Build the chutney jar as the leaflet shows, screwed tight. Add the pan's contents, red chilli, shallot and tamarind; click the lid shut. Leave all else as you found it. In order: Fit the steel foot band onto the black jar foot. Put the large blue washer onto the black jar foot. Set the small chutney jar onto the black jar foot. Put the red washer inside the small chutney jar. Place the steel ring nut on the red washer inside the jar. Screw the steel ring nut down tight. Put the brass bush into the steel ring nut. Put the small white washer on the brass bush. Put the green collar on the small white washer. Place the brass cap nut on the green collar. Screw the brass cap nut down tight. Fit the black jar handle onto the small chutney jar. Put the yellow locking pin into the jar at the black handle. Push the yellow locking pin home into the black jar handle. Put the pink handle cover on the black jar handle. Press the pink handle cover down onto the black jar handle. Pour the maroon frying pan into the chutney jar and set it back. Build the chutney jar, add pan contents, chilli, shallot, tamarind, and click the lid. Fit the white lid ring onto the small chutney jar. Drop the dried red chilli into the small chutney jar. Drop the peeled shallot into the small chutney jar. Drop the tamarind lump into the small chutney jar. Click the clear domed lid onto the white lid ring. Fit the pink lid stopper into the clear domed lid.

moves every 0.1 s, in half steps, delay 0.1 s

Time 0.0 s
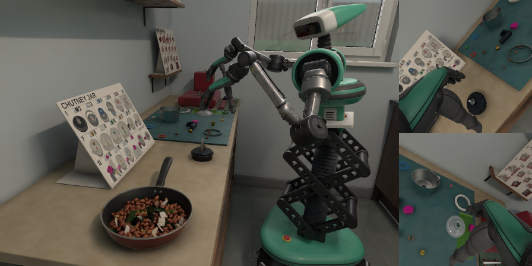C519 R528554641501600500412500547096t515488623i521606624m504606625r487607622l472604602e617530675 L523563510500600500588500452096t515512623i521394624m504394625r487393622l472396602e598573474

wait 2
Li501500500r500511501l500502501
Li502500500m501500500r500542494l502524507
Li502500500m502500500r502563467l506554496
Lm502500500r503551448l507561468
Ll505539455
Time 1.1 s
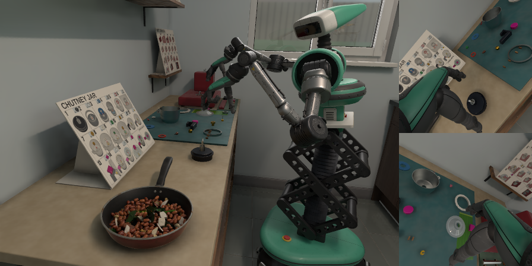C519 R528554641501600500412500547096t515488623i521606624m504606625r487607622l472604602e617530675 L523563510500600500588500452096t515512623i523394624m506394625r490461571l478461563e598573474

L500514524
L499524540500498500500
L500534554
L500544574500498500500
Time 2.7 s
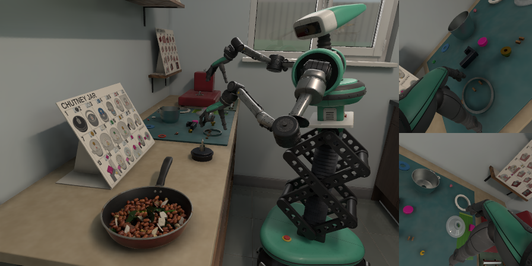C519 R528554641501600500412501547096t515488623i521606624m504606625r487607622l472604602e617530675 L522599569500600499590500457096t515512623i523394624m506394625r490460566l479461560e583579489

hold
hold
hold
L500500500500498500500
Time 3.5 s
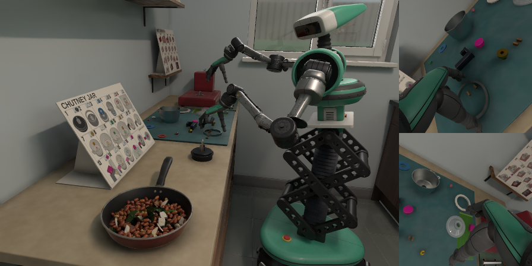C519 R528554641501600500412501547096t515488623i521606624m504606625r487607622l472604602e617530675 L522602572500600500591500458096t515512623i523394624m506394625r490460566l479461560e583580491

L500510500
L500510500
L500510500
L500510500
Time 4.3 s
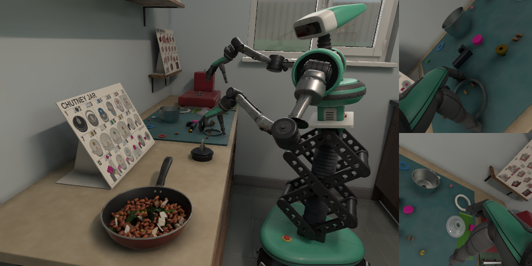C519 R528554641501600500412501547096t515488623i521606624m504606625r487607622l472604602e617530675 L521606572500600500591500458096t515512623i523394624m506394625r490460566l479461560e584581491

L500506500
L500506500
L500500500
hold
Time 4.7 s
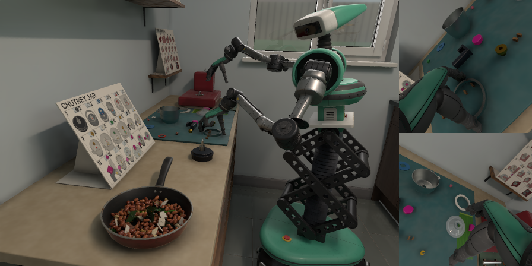C519 R528554641501600500412500547096t515488623i521606624m504606625r487607622l472604602e617530675 L522606572499600500591501458096t515512623i523394624m506393625r490460566l479461560e585581491

hold
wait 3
Lt500496501i500507501m500505500
Li500508501
Lt500496501i501507501m500506500
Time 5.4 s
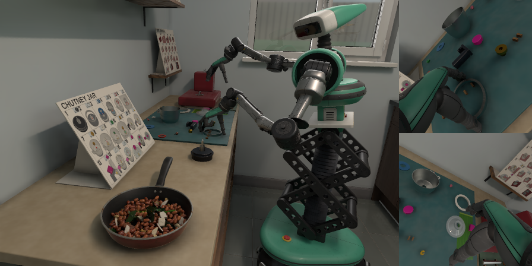C519 R528554641501600500412501547096t515488623i521606624m504606625r487607622l472604602e617530675 L521606572500600500591500458096t515511623i523396625m506394625r490460566l479461560e585581491

L502500498t500493500i501505500m500506500
Li500505500m500506500
Lt500499500i500499500m500506501
L500500500m500506501
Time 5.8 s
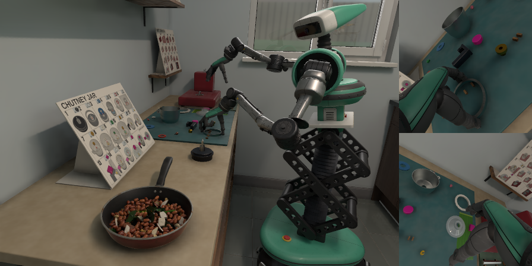C519 R528554641501600500412501547096t515488623i521606624m504606625r487607622l472604602e617530675 L522606572500600500591500458089t515506624i524403625m506400625r490460566l479461560e585581491

Lm500506501
Lt500496501i500501500m500501500
Lt500486502i499506501m500504500r500500498l500499498
Lt500478502i499510501m500509500r500500497l500500497
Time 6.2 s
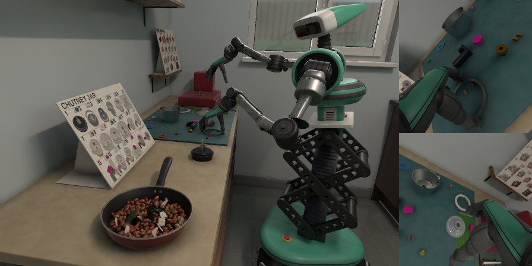C519 R528554641501600500412501547096t515488623i521606624m504606625r487607622l472604602e617530675 L521606572500600500591500458089t515506624i524403625m506402625r490460566l479461560e585581491

Lt500475501i499512501m500512500r500500497
Lm500513500r500500497l501500497
Lr500500497
Li499512502r500500497l501499498
Lr500500497l500500498
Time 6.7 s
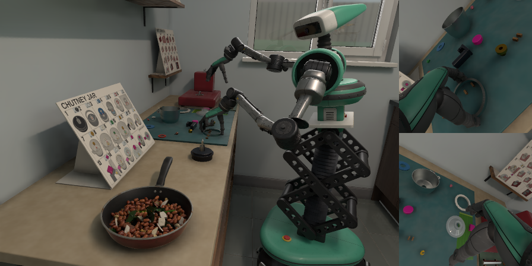C519 R528554641501600500412501547096t515488623i521606624m504606625r487607622l472604602e617530675 L522606572500600500591500458085t515503625i524403625m506402625r490460562l479461556e585581491

hold
L500494498t501478501r500500497l500500498
L500478496
L497454486502502500500
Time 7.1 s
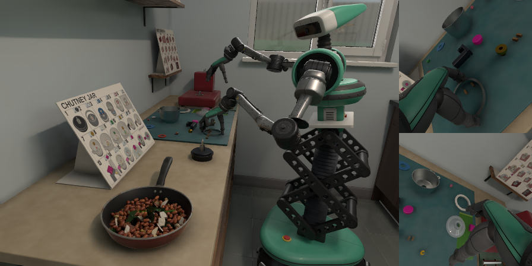C519 R528554641501600500412501547096t515488623i521606624m504606625r487607622l472604602e617530675 L522606572500600500591500458085t516503625i524403626m506402625r491460559l479460553e585581491

L491432465502510500500r499499499l500499499
L487418441500518500500
L486414425500522500500
L483422411500522500500t499478501r500499499l500499499e516462453
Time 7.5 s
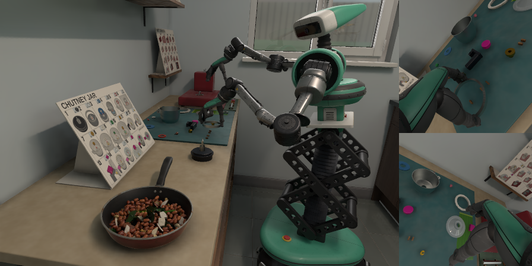C519 R528554641501600500412501547096t515488623i521606624m504606625r487607622l472604602e617530675 L520591563500600500587500450085t516503625i524403626m506402625r490459557l479459552e583575485

L480444397500522498500e531480461
L477468386500522498500e540496471
L476488382500524500500i499512501r500498499e543508480
L476498378500524500500
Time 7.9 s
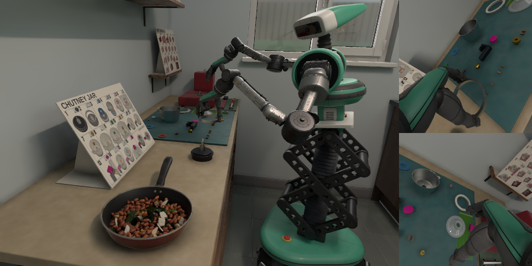C519 R528554641501600500412501547096t515488623i521606624m504606625r487607622l472604602e617530675 L515581541500600501577501437085t515503625i524403626m506402625r490458556l478459551e589571477

L476502378498522498500
L476504378498522498500
L476506380498522500500
L479514395500520500500
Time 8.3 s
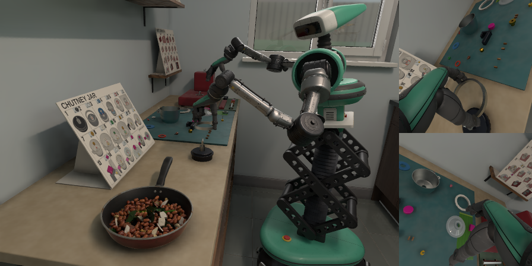C519 R528554641501600500412501547096t515488623i521606624m504606625r487607622l472604602e617530675 L510581516500600501565501424085t515503625i524404626m506403625r490457556l478459551e594571475

L486534427498516500500
L493542460498510500500
L499526484
hold
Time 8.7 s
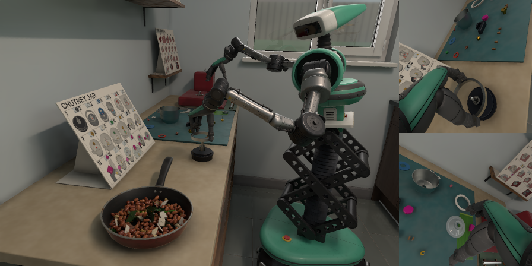C519 R528554641501600500412501547096t515488623i521606624m504606625r487607622l472604602e617530675 L508588502500600501557501418085t515503625i524404626m506403625r490457556l478459551e595571474

L500500500
hold
hold
L500504502
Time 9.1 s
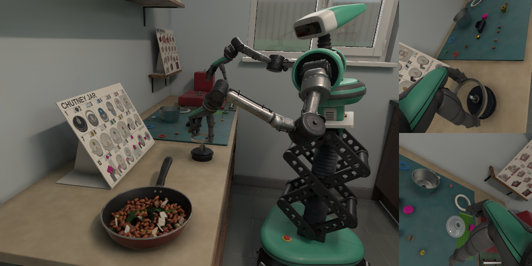C519 R528554641501600500412501547096t515488623i521606624m504606625r487607622l472604602e617530675 L508588502500600500557500418085t515503625i524404626m506403625r490457556l478459551e595571474

L502508502
L502510502
L502510502500500502500
L502510502
